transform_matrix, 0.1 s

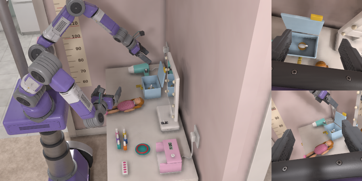R 391 -150 399, 31 95 -7, 95 -31 2, 94. L 621 249 308, 67 1 -74, 2 -100 0, 94. Camera 464 -1297 1290, 4 78 -62, 99 -9 -5
right matrix: -0.001 0.952 0.307 0.391 0.074 -0.306 0.949 -0.150 0.997 0.023 -0.070 0.399; gripper: 0.094
left matrix: 0.742 0.021 0.670 0.621 0.019 -1.000 0.011 0.249 0.670 0.004 -0.742 0.308; gripper: 0.094

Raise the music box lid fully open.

done
